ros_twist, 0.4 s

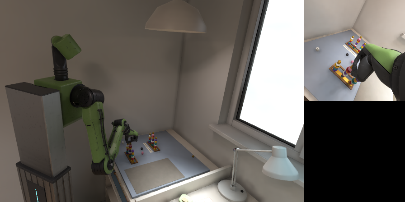R 368 -242 903, 6 6 -100, 91 -41 3, 0, tips 17 39 106, 20 50 108, 7 43 69, -10 41 61. Base. Camera -619 -779 1624, 87 35 -33, 40 -92 7

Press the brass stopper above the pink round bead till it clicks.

twist: {linear: {x: -0.004, y: -0.005, z: -0.027}, angular: {x: 0.00, y: 0.00, z: 0.00}}
gripper: {position: 0.000}
thumb: {thumb_x: 0.002, thumb_y: 0.012, thumb_z: -0.006}
index: {index_x: 0.001, index_y: -0.009, index_z: -0.006}
middle: {middle_x: 0.000, middle_y: 0.003, middle_z: -0.006}
ring: {ring_x: 0.000, ring_y: 0.002, ring_z: -0.005}
cmd_vel: {linear: {x: 0.000, y: 0.000}, angular: {z: 0.000}}
